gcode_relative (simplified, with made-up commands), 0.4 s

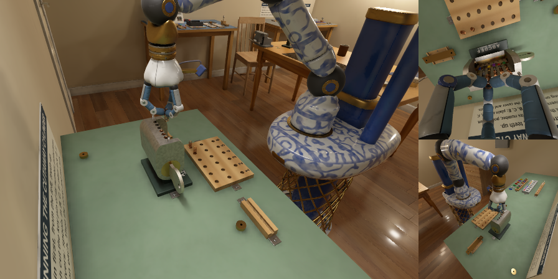R 576 -77 202, -1 1 -100, 71 70 -1, 6, tips 0 -11 132, 10 6 131, -9 5 132. Base. Camera 767 443 514, -44 -69 -58, -87 49 7

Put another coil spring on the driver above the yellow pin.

G91 G1 X14.9 Y-0.5 Z-10.7 A0.0 B0.0 C0.0 S0.0
